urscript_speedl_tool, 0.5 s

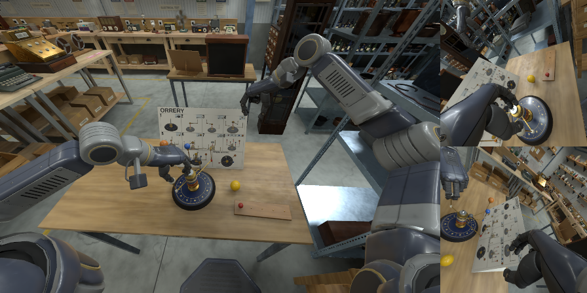R 123 309 464, 0 100 0, -87 0 49, 38, tips 15 20 124, 24 73 125, 6 73 125, -10 40 66, -21 39 60. L -137 416 264, 0 100 1, -80 0 -60, 32, tips 15 -23 125, 24 -70 125, 7 -71 125, -10 -41 65, -22 -39 59. Base. Camera 1483, 0 72 69, 100 0 0

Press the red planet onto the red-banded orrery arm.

speedl(in_tool([-0.002, -0.001, 0.001, 0.00, 0.00, 0.00]), a=5) # right
rq_move(155) # right
set_thumb([0.000, 0.000, 0.000]) # right
set_index([0.000, 0.000, 0.000]) # right
set_middle([0.000, 0.000, 0.000]) # right
set_ring([0.000, 0.000, 0.000]) # right
set_little([0.000, 0.000, 0.000]) # right
speedl(in_tool([0.147, -0.159, 0.101, 0.00, 0.01, 0.03]), a=5) # left
rq_move(165) # left
set_thumb([0.000, 0.000, 0.000]) # left
set_index([0.000, 0.000, 0.000]) # left
set_middle([-0.001, 0.002, 0.000]) # left
set_ring([0.000, 0.002, 0.001]) # left
set_little([0.000, 0.000, 0.000]) # left
set_base([0.000, 0.000, 0.000])
